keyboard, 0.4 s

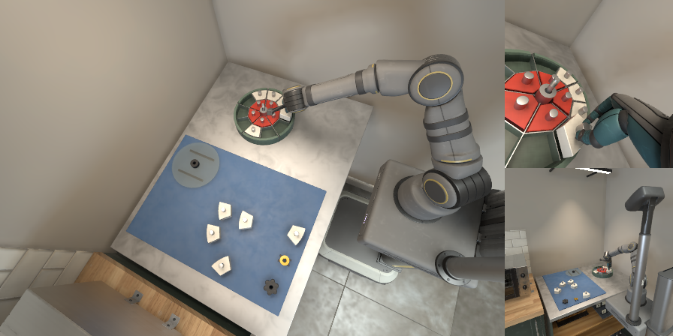R 49 768 532, 0 100 -1, -3 1 100, 3, tips 13 28 105, 13 51 106, 6 37 55. Base. Camera 855, -10 93 36, 99 10 0

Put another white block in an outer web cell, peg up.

> f10 x3
